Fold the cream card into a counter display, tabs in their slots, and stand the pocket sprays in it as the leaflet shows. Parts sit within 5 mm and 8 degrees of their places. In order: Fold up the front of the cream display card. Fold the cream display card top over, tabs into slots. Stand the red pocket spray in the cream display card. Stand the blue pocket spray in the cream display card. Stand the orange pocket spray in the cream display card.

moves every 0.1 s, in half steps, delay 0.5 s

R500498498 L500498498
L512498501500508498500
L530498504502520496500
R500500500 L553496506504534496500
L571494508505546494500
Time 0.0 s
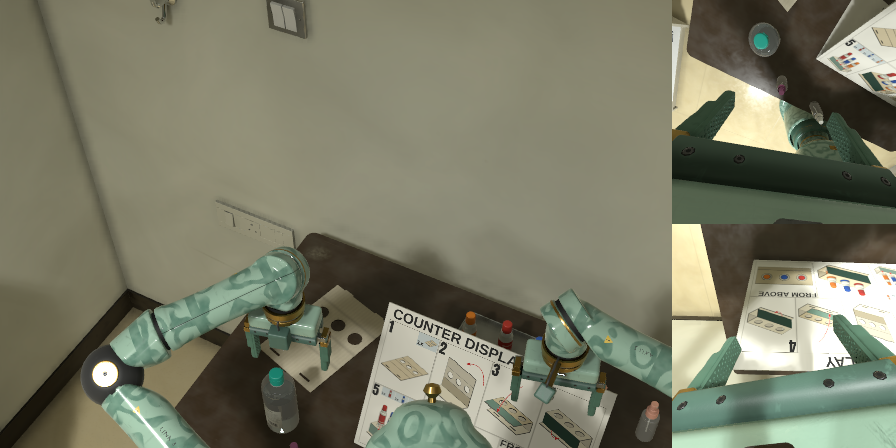C546 R575839468500600499403500525110e631793424 L468836491499600500597501475110e406798460

L581492510505552492500
L585492509505554490500
L587492509505556490500
L585494509505556490500
L587494509505558490500
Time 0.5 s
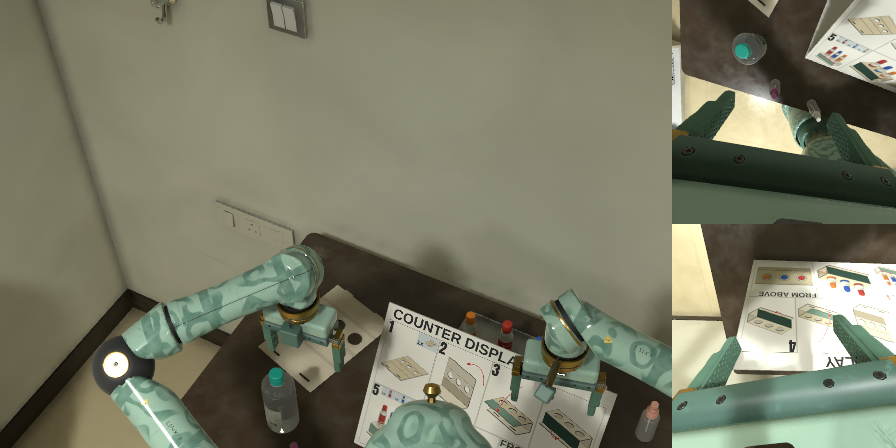C546 R575839468500600499403500525110e631793424 L478835493503600501588498452110e412797465

L587492509505556490500
L585492509505556490500
L585492507505556490500
L585492507505556490500
L587492509505556490500
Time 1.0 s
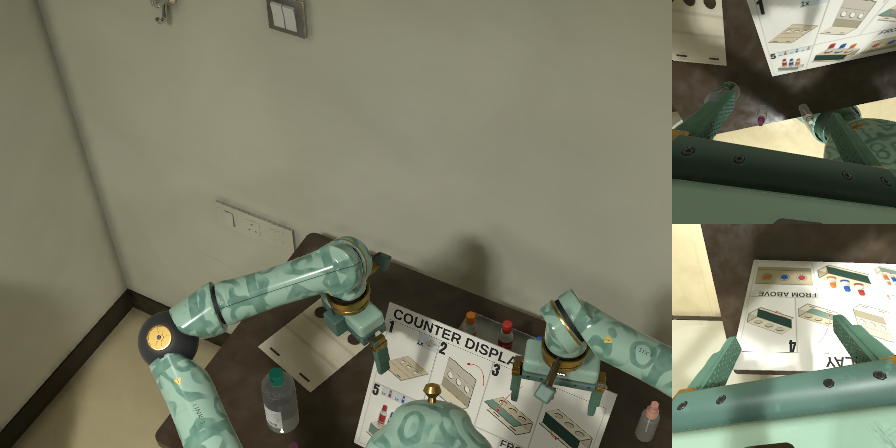C546 R575839468500600499403500525110e631793424 L505833496513599501546494411110e429798477

L583494507507554489500
L581494506507552489500
L567494507505544492500
L546494504504532494500
L526496502504518496500
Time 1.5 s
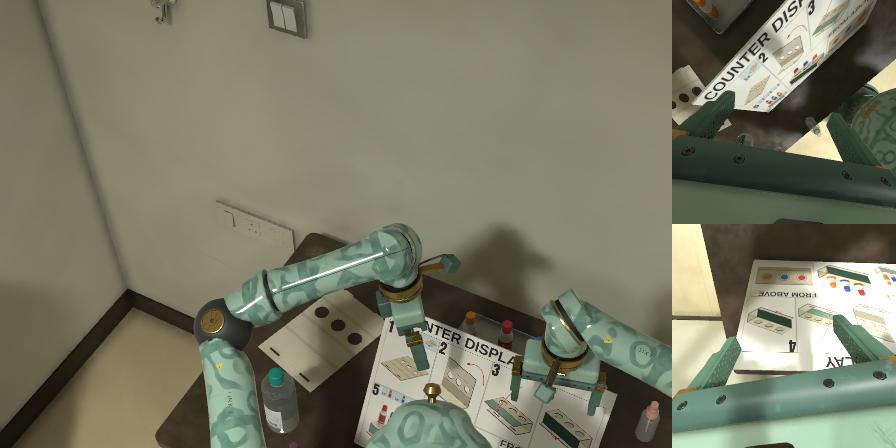C546 R575839468500600499403500525110e631793424 L526832498520598495499495400110e449803484

L510498501502506498500
hold
hold
hold
hold
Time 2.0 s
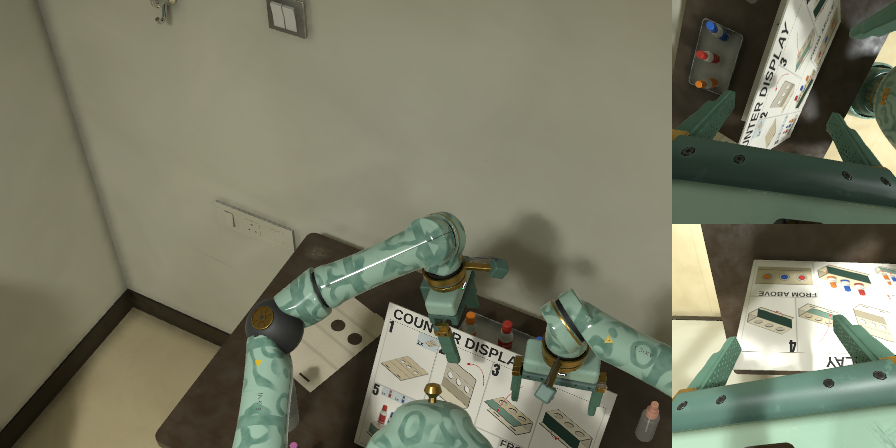C546 R575839468500600499403500525110e631793424 L541831499524597490464500407110e465806486

L498498498
L498496498
L500496498
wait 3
B500502500
B501507499
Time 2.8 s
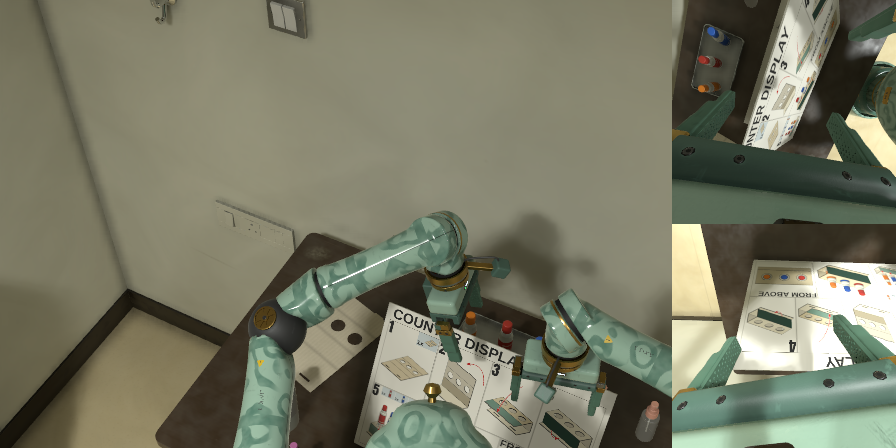C546 R575839468500600499403500525110e631793424 L542830500524597490463500407110e465806486

B502513498
B502519498
B503526497
B505532496
B505538496
L498500500 B505544495
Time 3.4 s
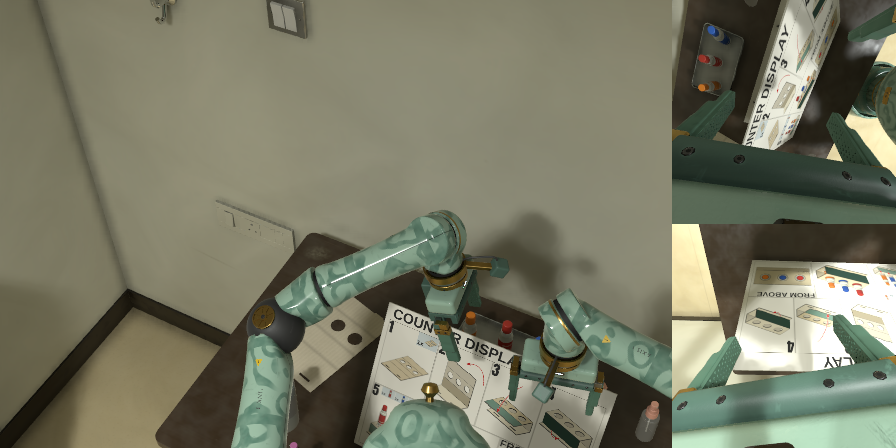C546 R572839470500600499403500525110e628793425 L538830501524597490463500407110e463806487

B507549494
B507553494
B507557494
B508561493
B509565493
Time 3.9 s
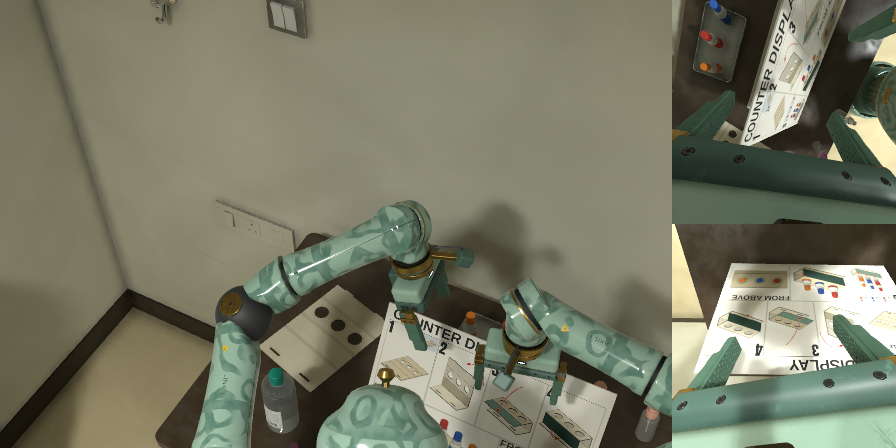C546 R554839476500600499404500527110e611793430 L521830508524597490462500408110e447806495

B509567493
B509568492
B509570492
B510571492
B510571492
